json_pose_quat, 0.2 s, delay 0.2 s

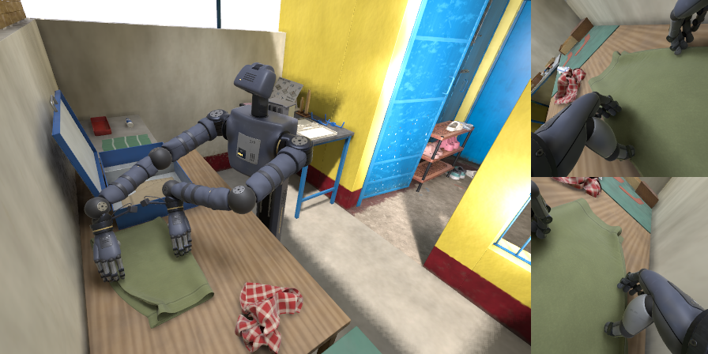R 710 -82 29, 0 0 -100, 38 92 0, 69, tips 15 5 124, 21 89 126, 4 89 125, -13 89 122, -27 91 109. L 520 -12 30, 0 0 -100, -51 -86 -1, 70, tips 15 -5 124, 21 -89 126, 4 -89 125, -13 -90 122, -27 -91 109. Base. Camera 926 651 806, -71 -48 -52, -59 80 7
{"right": {"position": [0.710, -0.082, 0.029], "rotation": [0.001, -0.195, -0.981, 0.001], "gripper": 0.069, "thumb": [0.015, 0.005, 0.124], "index": [0.021, 0.089, 0.126], "middle": [0.004, 0.089, 0.125], "ring": [-0.013, 0.089, 0.122], "little": [-0.027, 0.091, 0.109]}, "left": {"position": [0.520, -0.012, 0.030], "rotation": [0.002, -0.965, 0.263, -0.001], "gripper": 0.070, "thumb": [0.015, -0.005, 0.124], "index": [0.021, -0.089, 0.126], "middle": [0.004, -0.089, 0.125], "ring": [-0.013, -0.090, 0.122], "little": [-0.027, -0.091, 0.109]}, "base": [0.000, 0.000, 0.000]}

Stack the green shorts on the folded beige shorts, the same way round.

{"right": {"position": [0.710, -0.082, 0.017], "ring": [-0.013, 0.090, 0.122]}, "left": {"position": [0.520, -0.012, 0.018], "thumb": [0.015, -0.004, 0.124], "middle": [0.004, -0.089, 0.126]}}
